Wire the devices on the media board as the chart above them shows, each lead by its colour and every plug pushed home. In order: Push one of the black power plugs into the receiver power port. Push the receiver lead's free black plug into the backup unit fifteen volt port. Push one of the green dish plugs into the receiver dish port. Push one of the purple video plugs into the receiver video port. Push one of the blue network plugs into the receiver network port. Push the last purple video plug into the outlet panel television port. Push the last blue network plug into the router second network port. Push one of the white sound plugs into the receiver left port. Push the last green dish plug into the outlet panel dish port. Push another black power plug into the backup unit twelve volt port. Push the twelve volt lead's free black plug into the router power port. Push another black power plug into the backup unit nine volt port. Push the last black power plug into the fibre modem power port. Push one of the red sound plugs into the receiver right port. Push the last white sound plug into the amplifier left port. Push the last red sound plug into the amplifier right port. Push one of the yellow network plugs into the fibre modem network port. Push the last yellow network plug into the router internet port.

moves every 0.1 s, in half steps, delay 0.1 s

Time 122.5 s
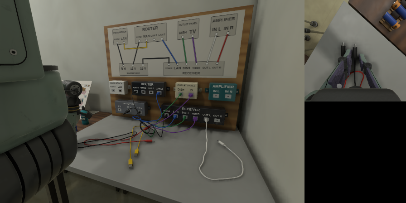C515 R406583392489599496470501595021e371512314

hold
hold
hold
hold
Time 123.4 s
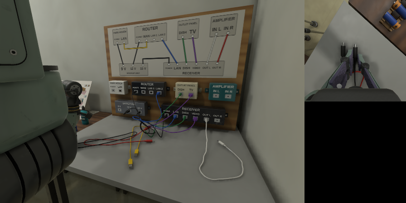C515 R406582391489599496470501595011e371512314

R508420515500528500494
R517420531500556500494e513466517
R526438548500574500500e519476533
R531464560500582500500e521496547
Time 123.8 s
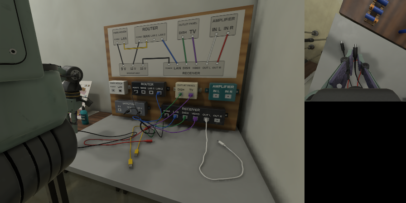C515 R408566396488599500498500600011e373506316

R537486567500586500500e523508554
R540494570500584500500e524510554
R541496574500586500500e528516557
R539500574502584501500e527520553
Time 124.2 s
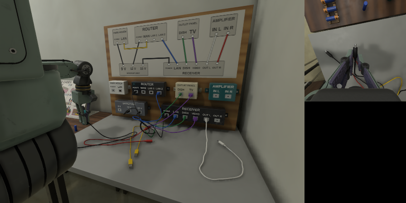C515 R416562411490599506558501581011e378506327

R541500574503586499500e530520552
R542500572503584499500e535514553
R542500572502586501500e539516555
R541500574502586501500e545516557
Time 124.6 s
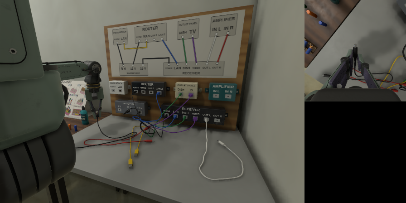C515 R425562427496599511595500530011e385510339

R543504581500584500500e557516563
R544510586500578500500e569518566
R542520585503552499500e572518563
R535528579504524499500e572516557
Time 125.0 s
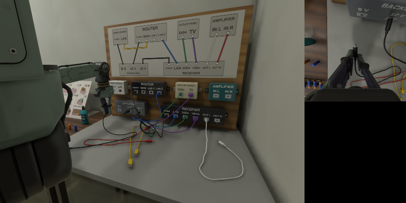C515 R434564445504599510596499471011e398514354

R526522563504508501500
R517508545
R507500523
hold
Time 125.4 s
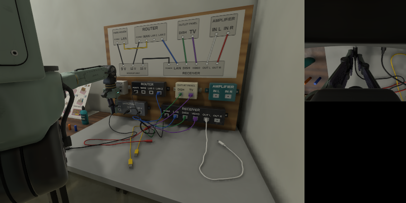C515 R440567458504599511594500465011e412516364

hold
hold
hold
R503498505
R503498509
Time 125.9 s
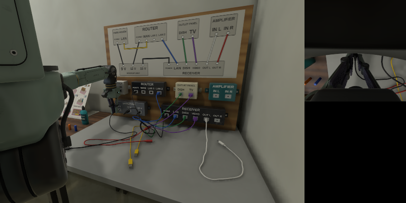C515 R439567458504599512594500466011e413516364

R505498510
R506500508
R503500509503500499500
R503500509505500497500
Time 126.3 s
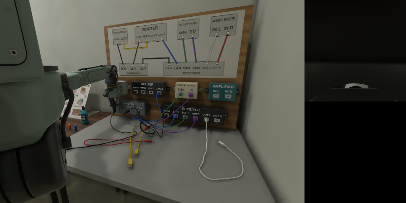C515 R441567460504599511594500466011e415516366

R503500511508500496500
R505500512509500497500
R506500514509500497500
R506498519
